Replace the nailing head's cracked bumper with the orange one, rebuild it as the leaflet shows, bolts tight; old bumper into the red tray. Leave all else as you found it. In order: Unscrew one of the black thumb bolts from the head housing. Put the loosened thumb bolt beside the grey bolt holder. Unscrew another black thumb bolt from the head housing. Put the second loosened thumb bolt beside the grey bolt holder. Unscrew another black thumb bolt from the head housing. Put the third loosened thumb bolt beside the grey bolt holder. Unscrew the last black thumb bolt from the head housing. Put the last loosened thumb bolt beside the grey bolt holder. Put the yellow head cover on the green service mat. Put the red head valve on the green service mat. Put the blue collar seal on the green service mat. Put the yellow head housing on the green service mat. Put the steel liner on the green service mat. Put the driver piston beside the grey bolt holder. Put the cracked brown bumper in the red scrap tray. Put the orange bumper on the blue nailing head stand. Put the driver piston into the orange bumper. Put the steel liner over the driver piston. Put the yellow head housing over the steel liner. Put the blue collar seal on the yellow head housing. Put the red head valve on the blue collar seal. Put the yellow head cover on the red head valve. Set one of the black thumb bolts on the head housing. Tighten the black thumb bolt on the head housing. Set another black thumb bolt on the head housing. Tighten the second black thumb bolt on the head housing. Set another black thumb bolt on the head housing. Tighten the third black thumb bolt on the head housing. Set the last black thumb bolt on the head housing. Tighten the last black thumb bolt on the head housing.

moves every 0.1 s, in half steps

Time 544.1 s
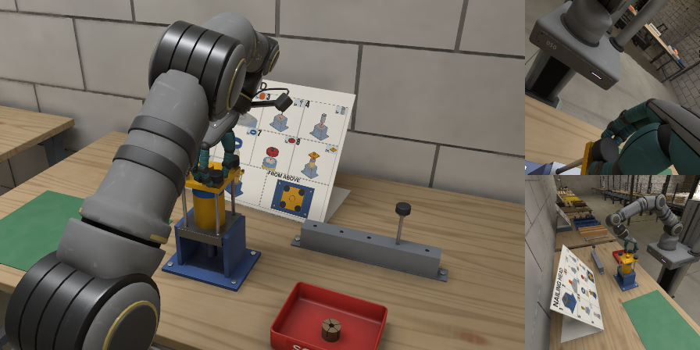C528 R485600431500600500427500431024t513520605i520557606m505556606e489539376

R502500499500562500500t500505499i500497499m500497499
R502500499500590500500t502518495i499491497m500492496
R503498501500610500500t503529489i498486496m499487494
R500498500500622500500t504532487i498485495m499486493
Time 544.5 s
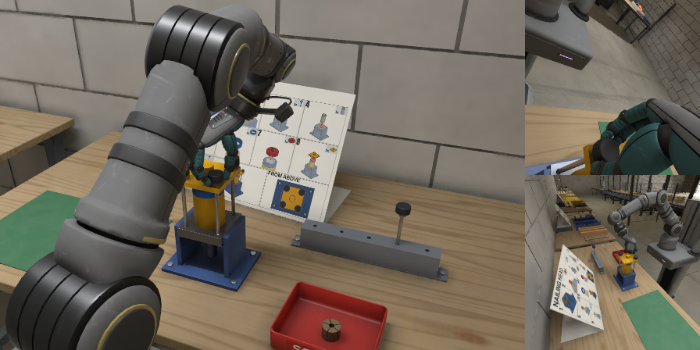C528 R485600431500600500404500471020t512522604i520555605m505555605e490533369

R500498500500628500500t505531487i498485495m499485493
R500498500500628500500i498484494
R500498500500628500500i497485495
R500498500500628500500
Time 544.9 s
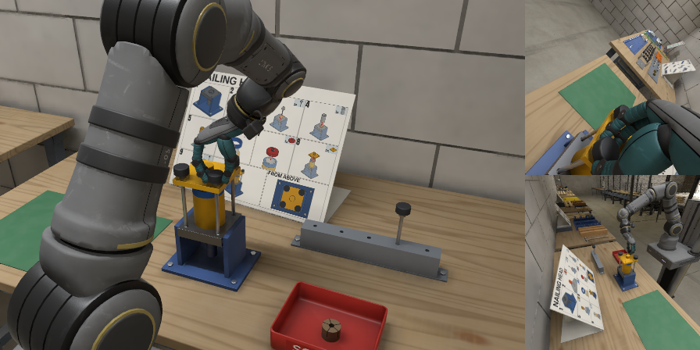C528 R485600431500600500411501545019t512522604i521554605m505554605e484523355

R500498500500628500500
R500498500502626499500
R499498498502622499500
R499498498502606499500
